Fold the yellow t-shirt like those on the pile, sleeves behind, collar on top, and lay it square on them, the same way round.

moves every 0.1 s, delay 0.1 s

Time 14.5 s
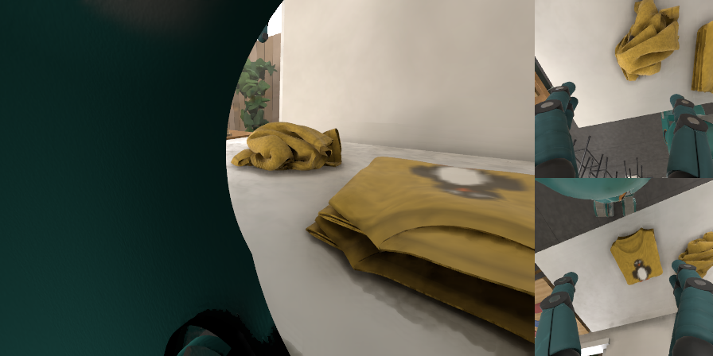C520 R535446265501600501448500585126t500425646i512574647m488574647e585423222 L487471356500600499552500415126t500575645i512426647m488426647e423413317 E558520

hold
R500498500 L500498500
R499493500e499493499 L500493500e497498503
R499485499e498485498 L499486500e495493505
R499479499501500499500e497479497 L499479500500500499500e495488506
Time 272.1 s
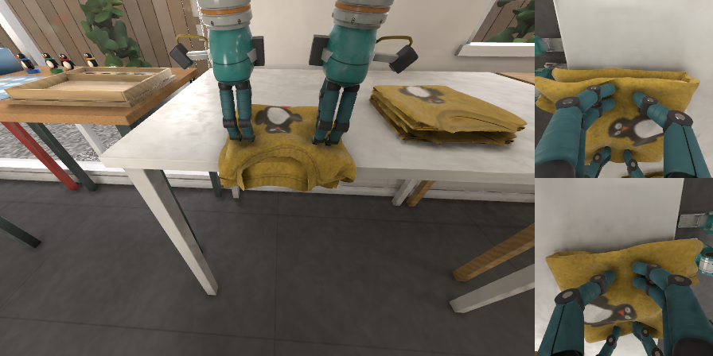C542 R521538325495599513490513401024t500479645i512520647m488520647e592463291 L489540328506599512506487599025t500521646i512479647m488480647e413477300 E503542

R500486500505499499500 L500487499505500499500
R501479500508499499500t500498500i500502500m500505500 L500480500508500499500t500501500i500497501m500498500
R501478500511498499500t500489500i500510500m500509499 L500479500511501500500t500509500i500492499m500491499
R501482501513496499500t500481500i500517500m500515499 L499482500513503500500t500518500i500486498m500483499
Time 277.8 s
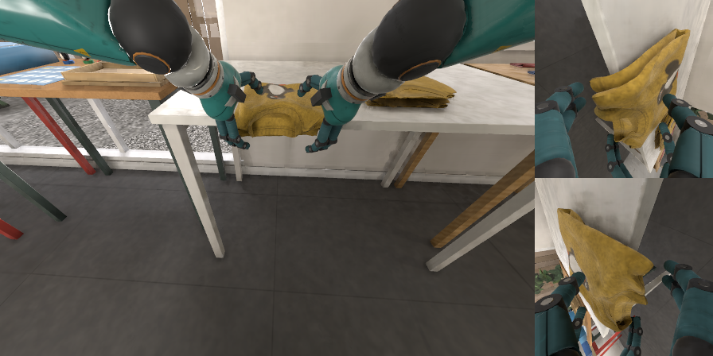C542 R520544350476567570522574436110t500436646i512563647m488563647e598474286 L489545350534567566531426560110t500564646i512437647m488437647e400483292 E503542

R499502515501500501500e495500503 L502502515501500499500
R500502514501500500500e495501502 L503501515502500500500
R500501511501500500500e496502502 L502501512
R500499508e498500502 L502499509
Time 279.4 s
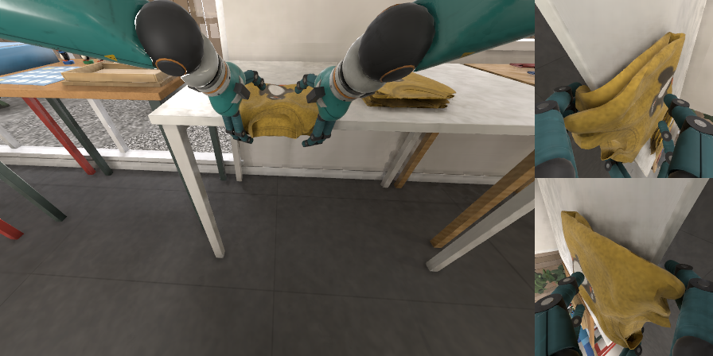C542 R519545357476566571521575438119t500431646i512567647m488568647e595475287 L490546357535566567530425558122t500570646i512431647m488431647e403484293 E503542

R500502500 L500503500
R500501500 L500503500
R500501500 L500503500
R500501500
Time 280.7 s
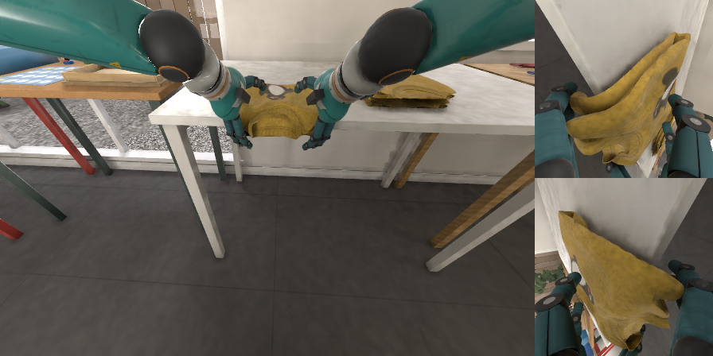C542 R520546357476566571521575438120t500432646i512568647m488569647e595475287 L490547359535566567530425558125t500571646i512429647m488428647e403485293 E503542

R500498501t500507501i500495501m500495501 L500497503t500497499i500504499
R500497499t500499499i500499499m500499499 L499496501t500500499i500502499m500501499
R501497498t500500501i500499500m500498500 L499496499t500499499i500503499m500502499
R501498498t500509501i500492501m500491501 L499496498t500498500i500503500m500503500
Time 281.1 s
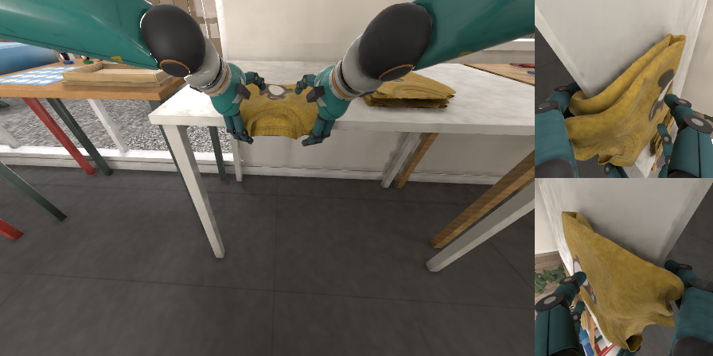C542 R519545357476566571521575438110t500437646i512564647m488563647e595474287 L490546359535566567530425559116t500567646i512435647m488433647e403484293 E503542

R501499498t500503499i500497499m500496499 L499496498t500497500i500505500m500503500
R500498498i500497499m500497499 L499496497t500497500m500504500
R500498497t500499498i500499499m500498499 L499497497t500497500i500505500
R500497497i500496500 L499498496t500497500i500504500m500503500e499496501
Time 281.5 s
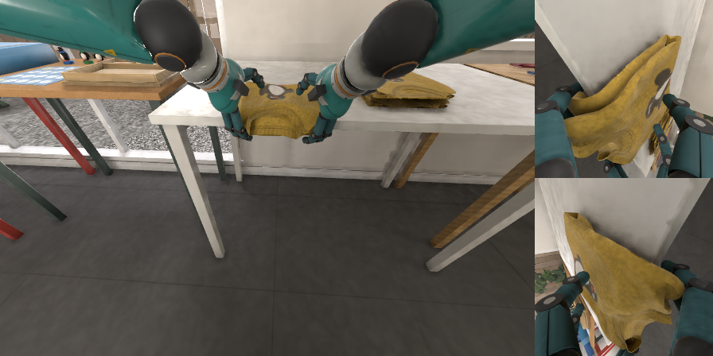C542 R520544356476566571521575438102t500440646i512559647m488558647e596474287 L490544358535566567530425558108t500563646i512439647m488437647e402483293 E503542

R500498496t500503500i500495500m500495500 L500498496t500497500i500505500m500503500
R500497496t500504500m500496500 L500497495m500503499
R501497495t500504501 L499497495t500497499i500505500m500503499
R501497495t500513501i500491501m500490501 L498497495t500497500m500504500
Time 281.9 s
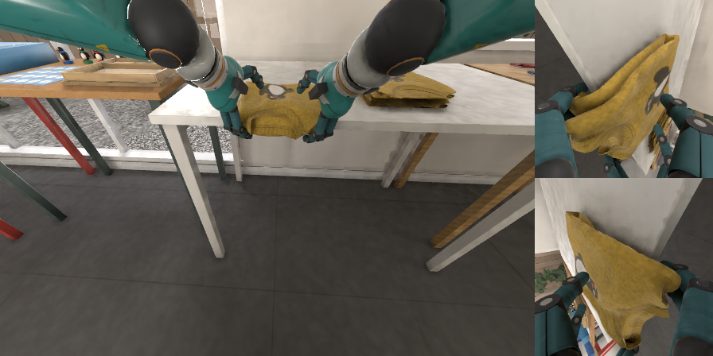C542 R520543355476566571521575438094t500443645i512555647m488554646e597473286 L490543356535566567530425558100t500560646i512444647m488441647e401482293 E503542

R501498496t500503500i500495500m500495500 L499498495t500493500i500505500m500505500
R500498496i500496500 L499498495t500497500m500505500
R500497495t500499499i500497499m500498499 L499498494t500493500i500505500m500505500
R500497496e502496500 L499497494t500498500m500505500
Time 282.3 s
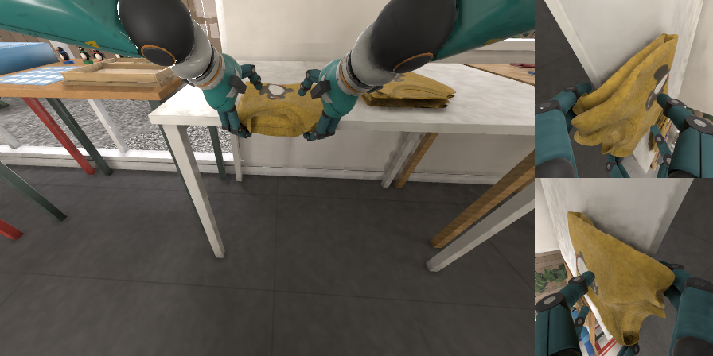C542 R520541353476566571521575438084t500448646i512549647m488548647e598473286 L489542354535566567530425558090t500555646i512449646m488446647e400482292 E503542

R500498496t500503500i500496500m500496500e501496500 L499498495t500494500i500505500m500505500
R500498496t500505500e502497499 L499498496t500498500i500504500m500505500
R501497496t500505500i500496500m500496500e502498499 L499497496t500494500i500505500m500505500
R501498497m500497500e502499499 L499498495t500498500i500504500m500505500
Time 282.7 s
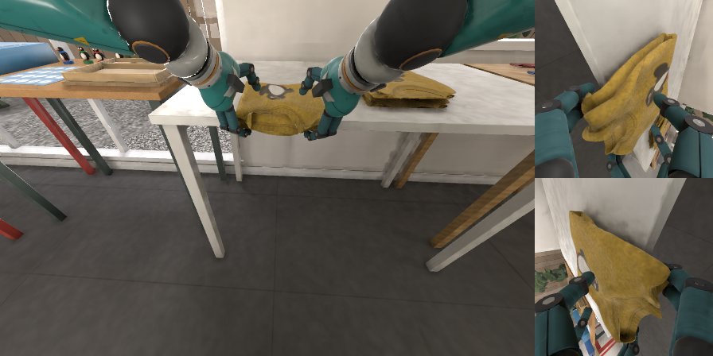C542 R520540351476566571521575438077t500452645i512545647m488545646e599472285 L489541352535566567530425558080t500550646i512454646m488452646e399482292 E503542

R500497497t500503500i500495500m500496500e502498499 L499497496t500494500i500505500m500505500
R500496498t500503500e501497500 L499497497t500498500m500505500
R501497498t500503500i500495500m500495500 L499497497t500494500i500505500m500505500
R501497498t500505500 L500496497t500498500m500505500
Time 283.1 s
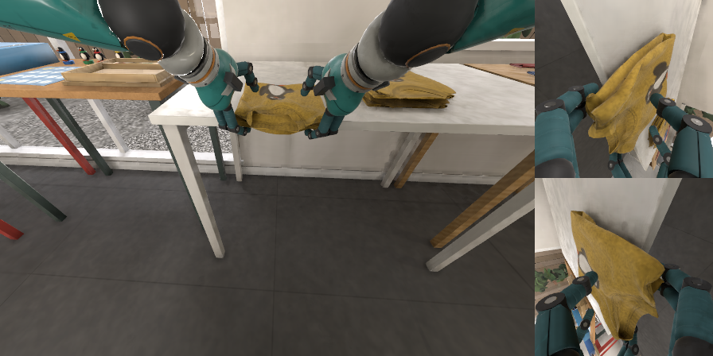C542 R520539350476566571521575438069t500456645i512541647m488542646e600471285 L488540350535566567530425558071t500546646i512458646m488457646e398481292 E503542

R500496498t500501500i500499500m500499500 L500496497t500496500m500504500
R500498499t500508500i500494500m500494500 Lt500499500m500501500
Rt500503500i500499500m500499500 Lt500492499i500506499m500506499
Rt500506500i500495500m500495500 Lt500497500i500501500m500501500
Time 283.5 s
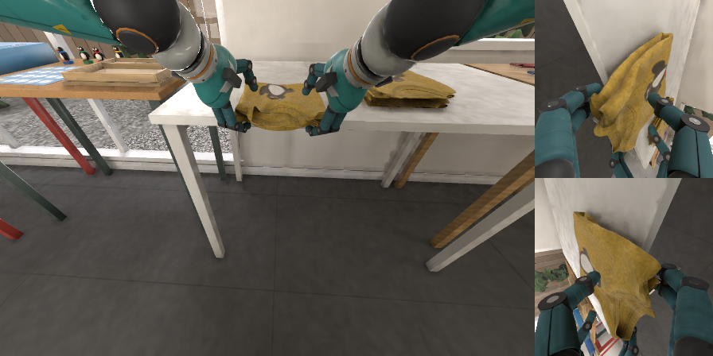C542 R521538349476566571521575438060t500461645i512537647m488537646e600470285 L488538350535566567530425558064t500542646i512461646m488461647e397480291 E503542

Rt500499500i500502500m500501500 Lt500494500i500505500m500505500
Lt500501500i500498500m500499500
Rm500502500 Li500498500m500499500
hold
hold
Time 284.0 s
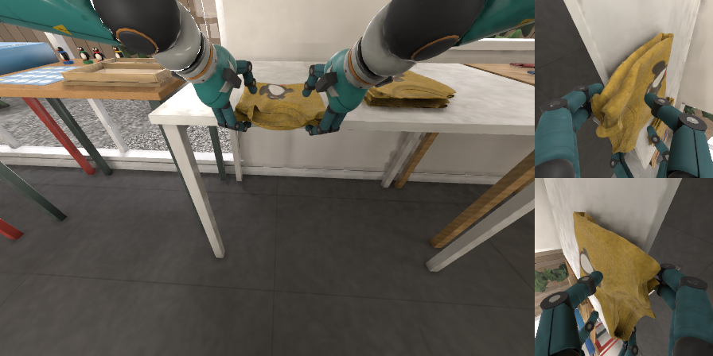C542 R521538349476566571521575438060t500461645i512538647m488538646e600470285 L488539350535566567530425558060t500539645i512462646m488462646e397480291 E503542

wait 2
Rt500502500i500498500m500498500 L499500501t500498500i500502500m500502500
R500500501t500503500i500497500 Lt500497500
Rt500512498i500491499m500491499 L499500502t500488498i500509499m500509499
R500501501t500505500i500495500m500495500 Lt500495500i500505500m500505500
R501501500t500505500i500495500m500495500 Lt500496500i500504500m500504500
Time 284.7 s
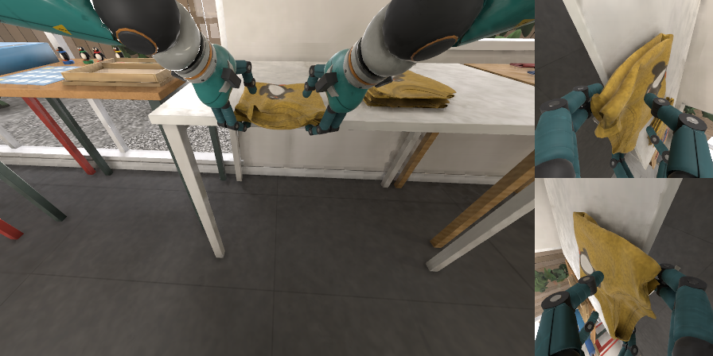C542 R521538349476566571521575438049t500467645i512533646m488533646e600470285 L488539350535566567530425558049t500533645i512467646m488467646e397480291 E503542

Rt500503500m500498500 L499501500t500497501i500504501m500504501
R501501499t500512498i500491499m500491499
Rt500504500i500495500m500496500 L499502499t500496500i500504500m500504500
R500501499t500502501i500496500m500496500 Lt500496500i500505500m500505500
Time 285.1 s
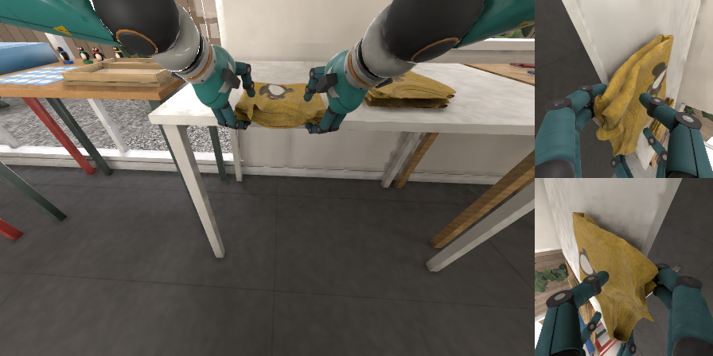C542 R521539349476566571521575438036t500475644i512527646m488528646e600471285 L487539350535566567530425558041t500529645i512471647m488471647e397481291 E503542

R501501499t500501500i500498500m500498500 L499501499t500494499i500505499m500505499
R501502498t500510497i500492498m500492498 L499501499t500486496i500510497m500511497
Rt500504500i500496500m500496500 L499502498t500496500i500505500m500505500
R500502498i500497501m500497501 L499502498t500498501
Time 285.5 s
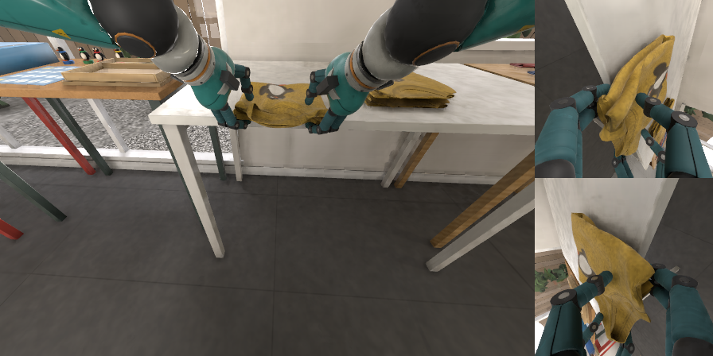C542 R521539349476566571521575438026t500480643i512522645m488523645e600471285 L487540350535566567530425558024t500520643i512478645m488478645e397481291 E503542

Rt500500502i500498501m500498501 L499502499t500500503i500501502m500501502
R501502498t500502501i500497501m500497501 L499502499t500498501i500503501m500503501
R501502498t500503500i500495500m500496500 L499502498t500494498i500505499m500505499
R501502498t500504500i500495500m500496500 Lt500484494i500513496m500514496
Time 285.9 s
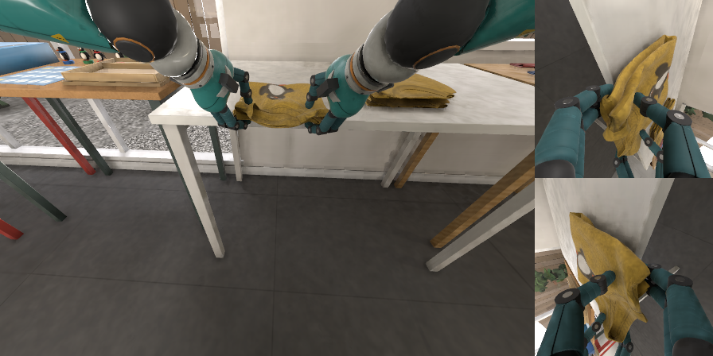C542 R522540348476566571521575438022t500481645i512519647m488520647e601472284 L486540349535566567530425558021t500519646i512480647m488481647e396482290 E503542

Rt500504500i500495500m500495500 L500501498t500476488i500519492m500520492
R501502499t500504500i500496500m500495500 L499502498i500517493
R501502498t500504500i500495500m500495500 L499502498t500483491i500515494m500514494
R501502498t500504500m500495500 L499502499i500514495
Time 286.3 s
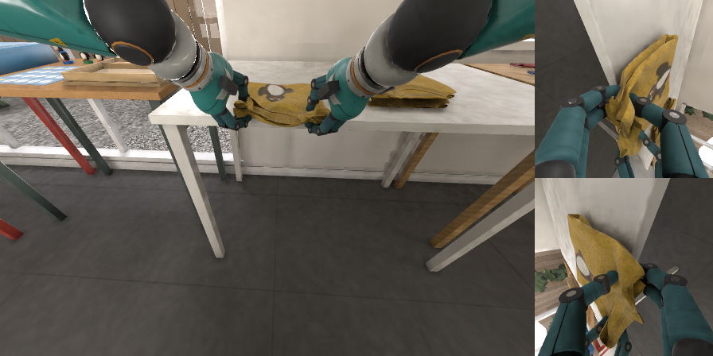C542 R522541347476566571521575438013t500485645i512514647m488515647e601473284 L486541348535566567530425558004t500510642i512488644m488489644e396482290 E503542

R500501498t500506498i500495498m500495498 L499502499
R500502498t500516493i500488495m500488495 L499502498
R500502498t500524487i500481491m500482491 Li500514494
R501502499t500524487i500482492m500483492 L500501499t500482491
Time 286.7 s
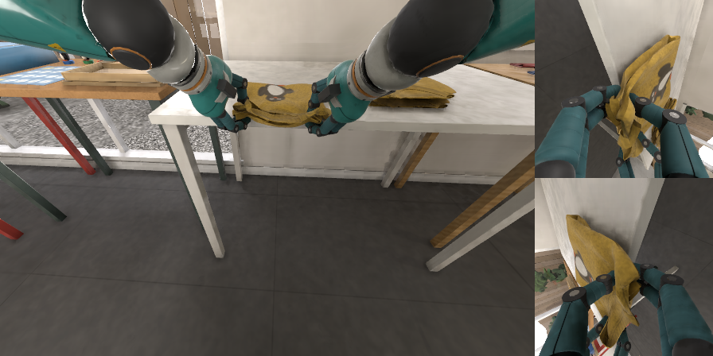C542 R522541347476566571521575438005t500488645i512510645m488510645e601473284 L486542347535566567530425558004t500510642i512489644m488489644e395483290 E503542

hold
Rt500523488
Lm500514494
Li500515494
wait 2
R501497501 L500496502
R501492503 L500490503500500501500e501489504
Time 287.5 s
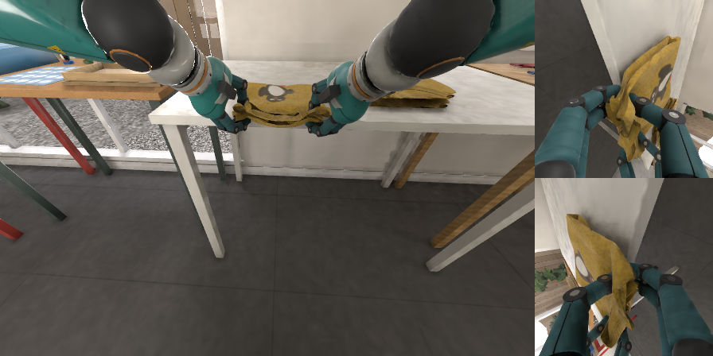C542 R522541346476566572521576438003t500489644i512509645m488509645e602473284 L486542347535566567530425559004t500510643i512489645m488489644e395482290 E503542

R501485505499500500500 L500484505
R501480507499500500500e499480504 L500481507499500501500
R501479509498500499500e498479504 L500479509
R501479510498500499500e498481503 L500479510498500501500
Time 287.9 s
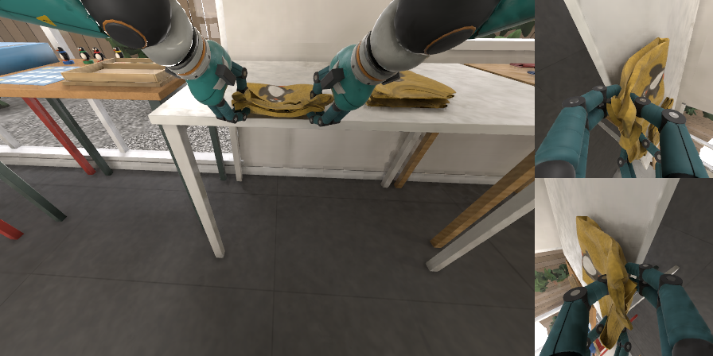C542 R522534349476567571521575437003t500489644i512509645m488509645e602466285 L486535350534567566531425559004t500510643i512489645m488489644e396476292 E503542

R501480511e498482503 L500480511
R501481512498500500500e497484503 L500481512498500501500
R501481513498500499500e497484502 L501480513
R501480514498500499500e496484502 L501480513499500500500
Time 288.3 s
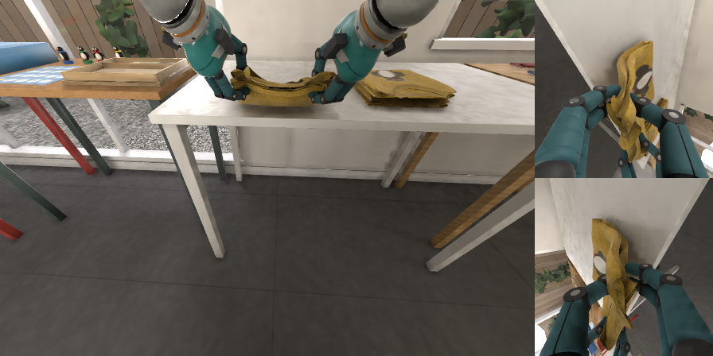C542 R523526354476569569522573435003t500489644i512509645m488509645e601458286 L486526355533569565532427561004t500510643i512489645m488489644e397468294 E503542

R500483514e495486503 L501483513498500501500
R500482514499500500500 L501482514
R501482515499500499500 L501482515499500501500
R501482516498500499500 L501482515499500501500
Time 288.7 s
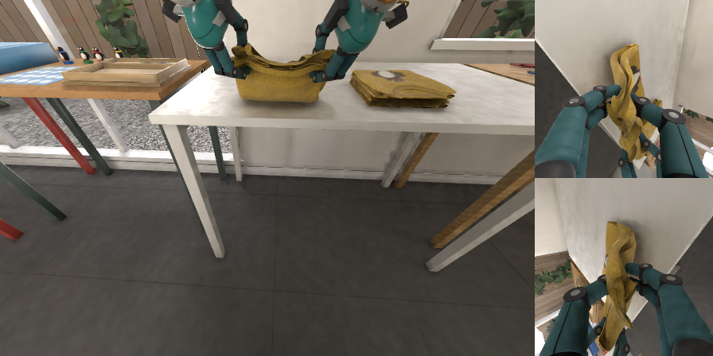C542 R523518360477570567523571433003t500489644i512509645m488509645e599453287 L486519361532570563533429562004t500510643i512489645m488489644e399463296 E503542

R501484516 L501484516498500500500
R501485517498500500500 L501485517498500500500
R501486517 L501485517499500501500
R501486518499500499500 L501485518499500501500
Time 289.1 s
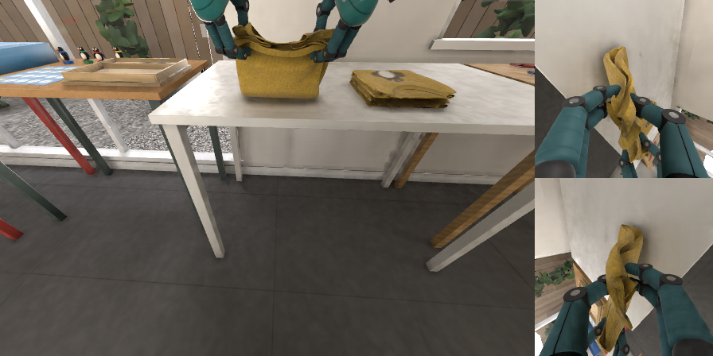C542 R523511367478572565523569431003t500489644i512509645m488509645e596449288 L487512368532572561533431564004t500510643i512489645m488489644e402459298 E503542

R501486518499500499500e489490504 L501486518498500501500e511488505
R501485518498500500500 L501486517
R501485517498500500500 L500484517499499501500m500515494
R501486515498501499500 L500485515498499501500
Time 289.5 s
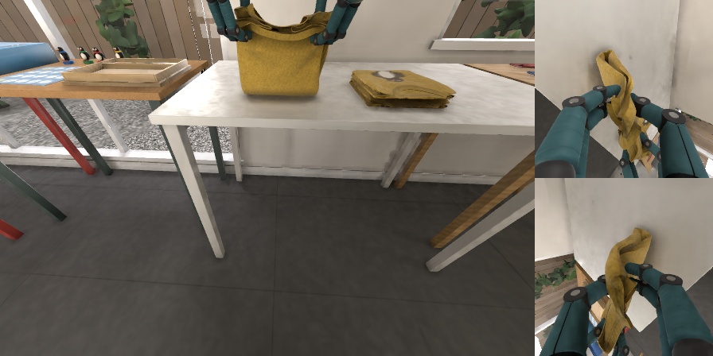C542 R524505375478574563524567430003t500489644i512509645m488509645e591445290 L487506376531574560534433565004t500510643i512488645m488489644e407455299 E503542

R501482514m500484493 L501481514498500501500
R500480512499500499500 L501481512t500482490
R501480511498500499500 L501480510499500501500
R501479510498500499500 L500480509498500501500
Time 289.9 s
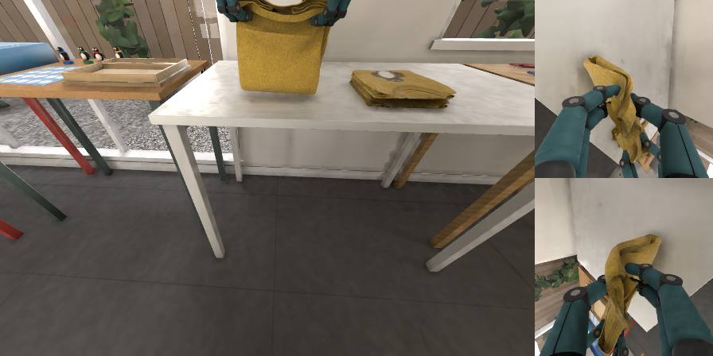C542 R524498380479576562524565428003t500490644i512509645m488509645e587443291 L488498381530576558535435567004t500510643i512488645m488490645e412452301 E503542

R500479508498500500500 L500478509i500516493
R500479507 L500478507499500501500
R501478507499500499500 L501478506498500501500
R501478506499500499500 L500478505
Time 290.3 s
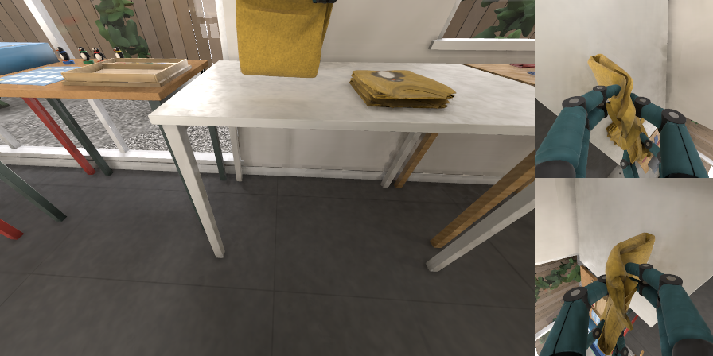C542 R524489384480578560525563426003t500490644i512509646m488509645e584440292 L488489385529578556536437569004t500510643i512488645m488490645e416447302 E503542

R500483504498500499500 L500482504499500501500
R500488502 L500488502
R500493501 L500493501
hold
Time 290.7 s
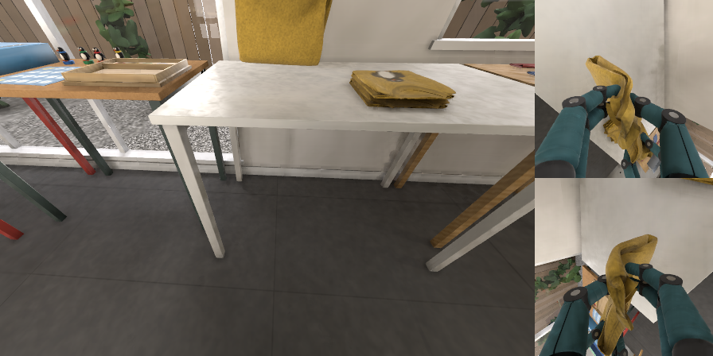C542 R524482385480579558526561425003t500490644i512509646m488509645e582438292 L488483386528579555537438570004t500510643i512488645m488490645e418445302 E503542

L500500500
hold
hold
hold
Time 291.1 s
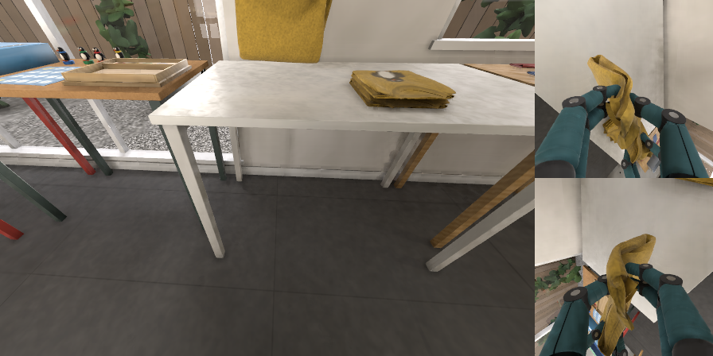C542 R524482385481579558525561425003t500490644i512509646m488509645e582438292 L488482386528579555537438570004t500510643i512488645m488490645e418445302 E503542

hold
hold
hold
hold
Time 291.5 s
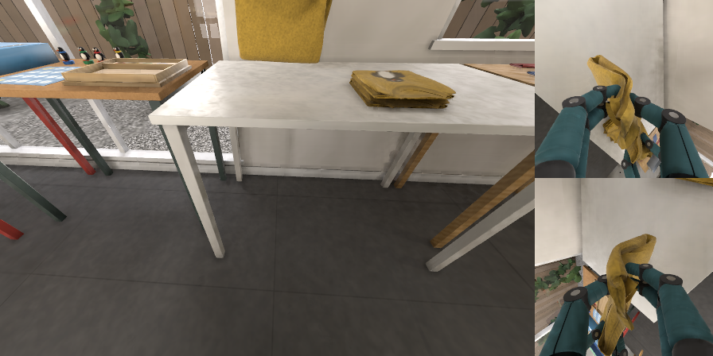C542 R524482385481579558525561425003t500490644i512509646m488509645e582438292 L488482386528579555537438570004t500510643i512488645m488490645e418445302 E503542

hold
hold
hold
hold
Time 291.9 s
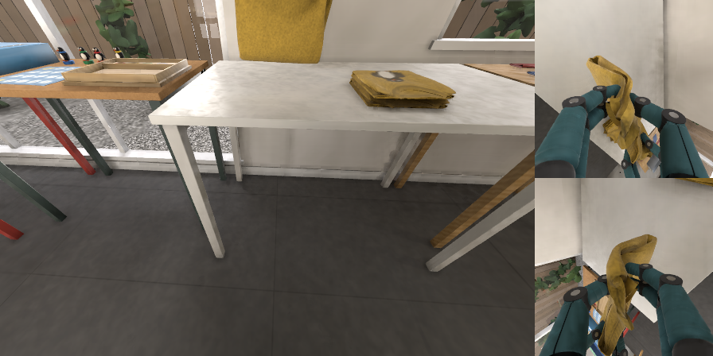C542 R524482385481579558525561425003t500490644i512509646m488509645e582438292 L488482386528579555537438570004t500510643i512488645m488490645e418445302 E503542

hold
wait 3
B501498500
B503494500
B505490500
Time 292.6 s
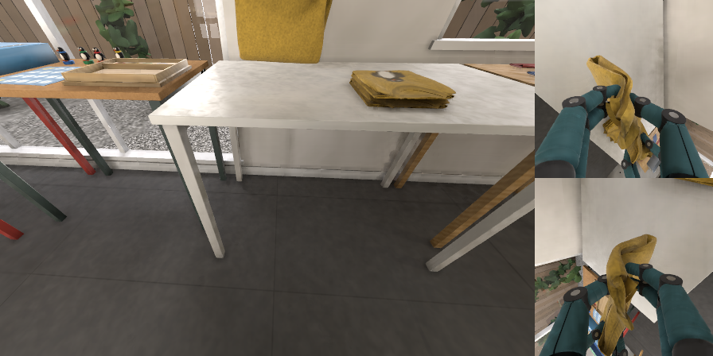C542 R524482385481579558525561425003t500490644i512509646m488509645e583438292 L488482386528579555537438570004t500510643i512488645m488490645e419445302 E503542

B506486500
B507483500
B509479501
B511476501
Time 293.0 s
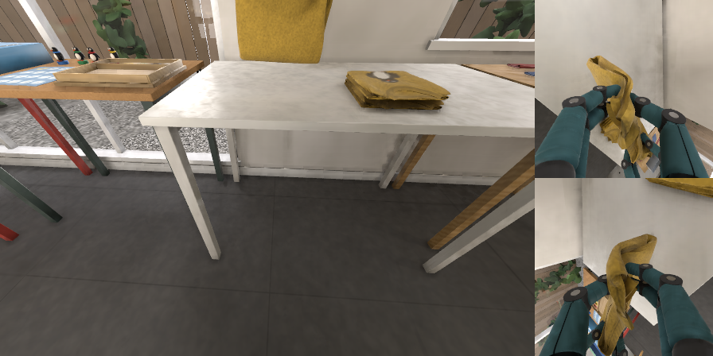C542 R524482385481579558525561425003t500490644i512509646m488509645e583438293 L488482386528579555537438570004t500510643i512488645m488490645e419445303 E503542

B512473500
B512470500
B513468500
B515466501
